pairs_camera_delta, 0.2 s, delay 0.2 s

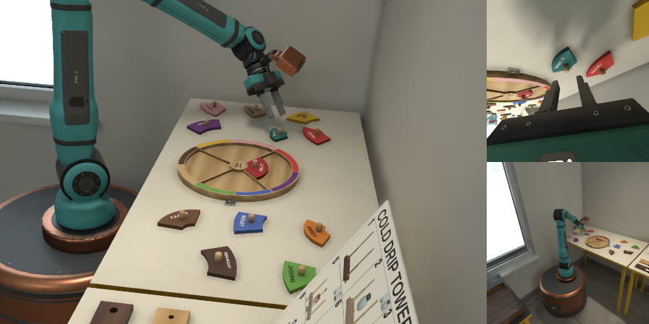R 96 -145 1681, 37 92 -12, 78 -24 57, 34. Base. Camera 687, 6 -89 -45

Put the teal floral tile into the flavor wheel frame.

position x=+3 y=+11 z=+0 rotation rx=-0.1 ry=-0.4 rz=-0.1 | base forward=+0 left=+0 turn_left=+0.0
